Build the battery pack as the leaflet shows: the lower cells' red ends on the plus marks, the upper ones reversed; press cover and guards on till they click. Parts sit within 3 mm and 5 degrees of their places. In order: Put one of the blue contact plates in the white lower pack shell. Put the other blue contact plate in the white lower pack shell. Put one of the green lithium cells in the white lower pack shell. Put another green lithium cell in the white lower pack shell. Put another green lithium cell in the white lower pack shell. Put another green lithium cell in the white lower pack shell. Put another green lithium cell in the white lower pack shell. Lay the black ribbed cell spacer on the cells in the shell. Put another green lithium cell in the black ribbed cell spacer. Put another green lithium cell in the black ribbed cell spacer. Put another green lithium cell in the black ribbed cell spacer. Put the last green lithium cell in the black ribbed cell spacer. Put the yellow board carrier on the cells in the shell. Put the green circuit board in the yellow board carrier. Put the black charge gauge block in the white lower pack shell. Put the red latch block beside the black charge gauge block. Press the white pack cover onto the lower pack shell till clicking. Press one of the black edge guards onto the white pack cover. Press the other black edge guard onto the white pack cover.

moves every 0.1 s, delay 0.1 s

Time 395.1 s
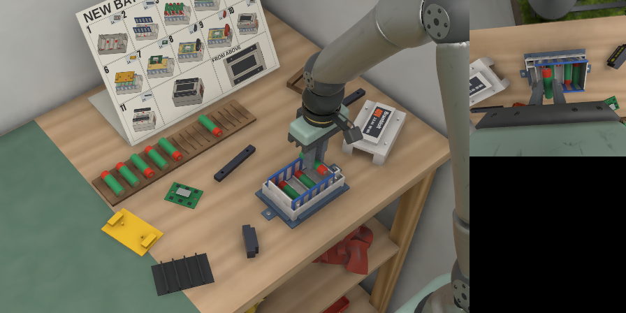C549 R538748463500600500423500436017e568620413

R500511500
R500515500
R500516500
R500515500
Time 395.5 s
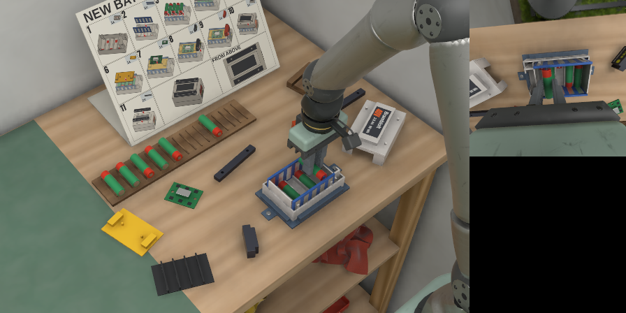C549 R538754463500600500424500436017e566622417

R500513500501501500500
R501508500
hold
R500500500
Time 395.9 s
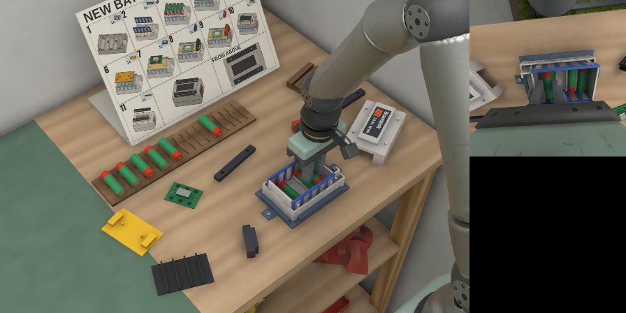C549 R538757463500600501423500436017e565624419

hold
hold
hold
R500500500500500500510
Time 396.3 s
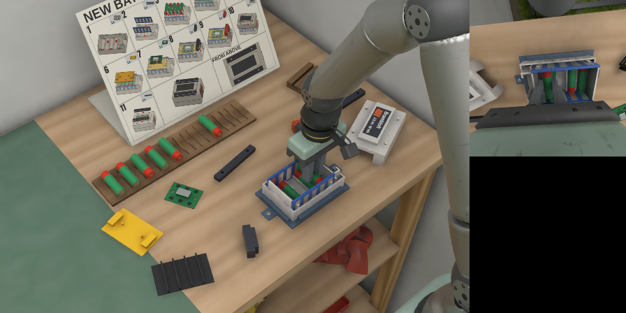C549 R538757463500600501423500436017e565624419

R500500500500500500504
hold
hold
hold
